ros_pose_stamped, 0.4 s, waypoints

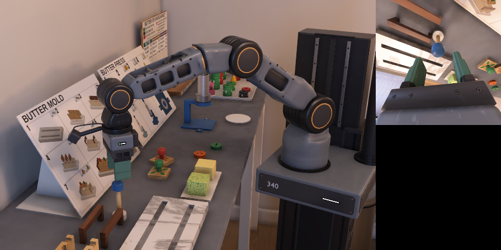R 563 -304 1021, 0 0 -100, -59 -80 0, 56. Base. Camera 1361 388 1538, -79 -49 -36, -53 85 0
pose: {position: {x: 0.5628, y: -0.3037, z: 1.0214}, orientation: {x: 0.950, y: -0.312, z: 0.000, w: 0.002}}
gripper: {position: 0.0562}
base: {forward: 0.0000, left: 0.0000, turn_left: 0.000}

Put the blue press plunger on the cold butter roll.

pose: {position: {x: 0.5665, y: -0.3060, z: 0.9856}, orientation: {x: 0.949, y: -0.317, z: 0.000, w: 0.002}}
